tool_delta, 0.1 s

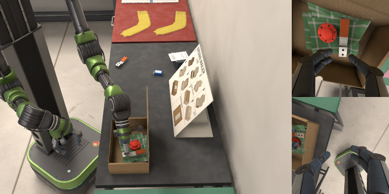R -326 999 700, 16 98 -6, -89 12 -43, 50, tips 0 -34 146, 12 33 147, -12 32 146. L -103 1083 749, 0 100 0, 20 0 -98, 40, tips 0 29 146, 12 -27 147, -12 -28 147. Base. Camera 1151, -1 71 70, 100 1 0

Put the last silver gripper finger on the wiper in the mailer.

R500500500500500500501t500500500i500500500m500500500 L498466468502499499510t500505500i500494500m500494500 B500500500
